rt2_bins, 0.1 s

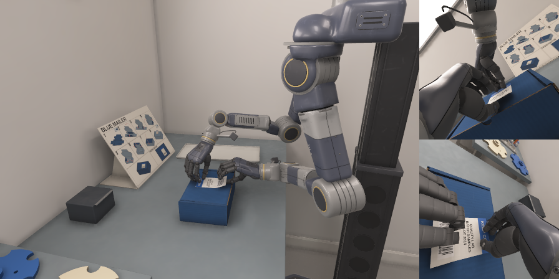R 448 90 895, 4 0 -100, 28 96 1, 15, tips 16 31 124, 21 61 125, 4 62 125, -12 63 122, -28 65 109. L 360 67 905, 74 19 -64, -62 -16 -77, 24, tips 16 -26 124, 21 -65 126, 3 -65 125, -12 -63 121, -28 -67 109. Base. Camera 12 894 1388, 41 -84 -35, -90 -43 -3

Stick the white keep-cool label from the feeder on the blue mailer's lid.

0 128 128 128 128 128 128 211 128 128 128 128 128 128 128 128 128 128 128 128 128 128 128 128 128 128 128 128 128 177 128 128 128 128 128 128 128 128 128 128 128 128 128 128 128 128 128 128
